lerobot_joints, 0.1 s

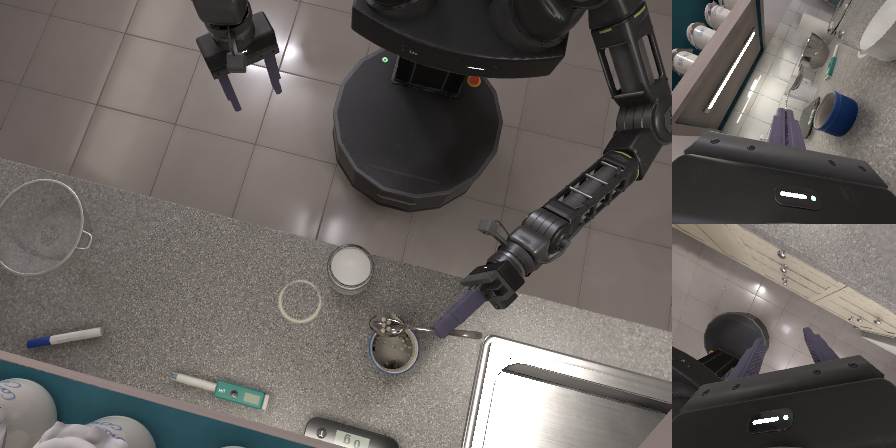R joints 111 19 111 109 -33 73 -32, 432 -329 159, 14 11 -98, 65 -76 0, 66. L joints 60 102 86 98 -150 5 -51, 740 77 121, 82 -57 11, 1 -18 -98, 2. Torso joints 558. Camera 799 -90 968, -21 -5 -98, -25 97 0
{"right_j1.pos": 110.6, "right_j2.pos": 19.4, "right_j3.pos": 111.5, "right_j4.pos": 109.1, "right_j5.pos": -33.2, "right_j6.pos": 72.6, "right_j7.pos": -32.2, "right_grip.pos": 60, "left_j1.pos": 59.8, "left_j2.pos": 102.2, "left_j3.pos": 86.5, "left_j4.pos": 98.0, "left_j5.pos": -150.2, "left_j6.pos": 5.1, "left_j7.pos": -50.7, "left_grip.pos": 1, "t1.pos": 557.7}

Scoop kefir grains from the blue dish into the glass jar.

{"right_j1.pos": 110.6, "right_j2.pos": 19.3, "right_j3.pos": 111.6, "right_j4.pos": 109.0, "right_j5.pos": -33.2, "right_j6.pos": 72.8, "right_j7.pos": -32.2, "right_grip.pos": 60, "left_j1.pos": 60.9, "left_j2.pos": 104.0, "left_j3.pos": 86.7, "left_j4.pos": 103.7, "left_j5.pos": -147.2, "left_j6.pos": 7.6, "left_j7.pos": -54.8, "left_grip.pos": 0, "t1.pos": 556.5}
